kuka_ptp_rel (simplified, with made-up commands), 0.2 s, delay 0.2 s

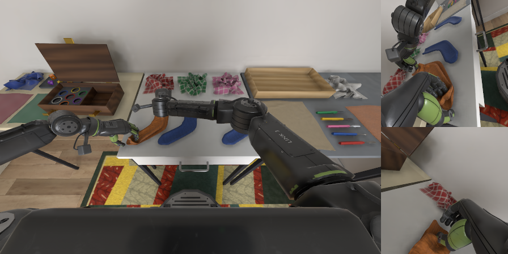R joints 73 -5 -94 71 15 -67 85, 587 150 808, 36 6 -93, 92 16 37, 21, tips 15 29 124, 21 65 125, 4 65 125, -12 65 122, -27 67 109. L joints 46 84 -64 123 91 -42 -24, 363 271 799, 1 -1 -100, -55 83 -1, 40, tips 15 -19 124, 21 -75 125, 4 -75 125, -13 -75 122, -28 -76 109. Torso joints 331. Base. Head 0 55. Camera 94 3 1292, 57 0 -82, 0 -100 0

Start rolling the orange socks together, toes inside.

R: PTP_REL {A1 -0.05, A2 -0.16, A3 0.08, A4 -0.80, A5 0.04, A6 0.60, A7 -0.25}
R: GRIP(21.5)
L: PTP_REL {A1 -0.06, A2 -0.02, A3 -0.04, A4 -0.01, A5 -0.07, A6 0.07, A7 0.01}
L: GRIP(40.7)
